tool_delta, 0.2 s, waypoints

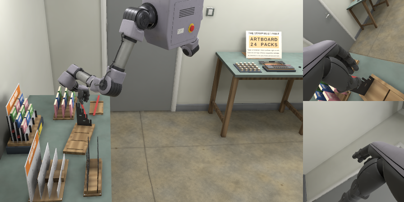R -22 567 2187, -26 81 53, -77 -51 39, 96, tips 15 -12 123, 26 105 124, 5 106 125, -16 106 122, -40 102 103. L -352 937 1586, 2 100 8, -48 8 -87, 16, tips 15 -32 124, 22 -63 126, 5 -62 126, -12 -63 122, -31 -63 109. Base. Camera 1189, 3 50 87, 100 -6 0

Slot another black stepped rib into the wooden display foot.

R500500500500500500500t500500500i500500500r500500500 L550532489501503522501t500501501i500500500m500500500r500500500l500500500 B500500500
